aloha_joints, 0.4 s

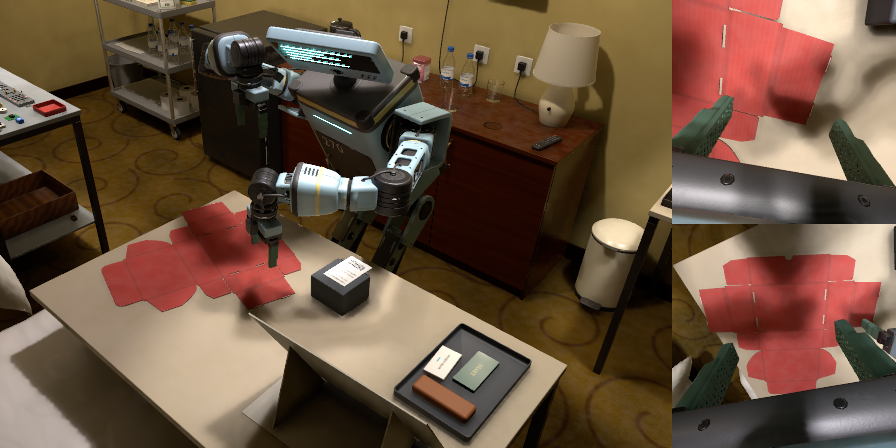R joints 142 15 -76 88 -66 109 -99, 437 -32 378, 1 1 -100, 2 100 1, 93. L joints 122 35 -92 85 97 -87 38, 573 188 141, -1 -10 -100, 20 98 -10, 93. Torso joints 396. Base. Camera 1335 1268 1109, -57 -60 -56, -74 67 3
[2.121, 0.619, -1.612, 1.483, 1.699, -1.511, 0.662, 0.85, 2.484, 0.265, -1.327, 1.540, -1.145, 1.908, -1.720, 0.85, 0.396, 0.000, 0.000, 0.000]

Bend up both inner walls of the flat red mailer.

[2.098, 0.613, -1.626, 1.481, 1.681, -1.490, 0.664, 0.69, 2.420, 0.537, -1.526, 1.808, -1.209, 1.682, -1.751, 0.69, 0.397, 0.000, 0.000, 0.000]
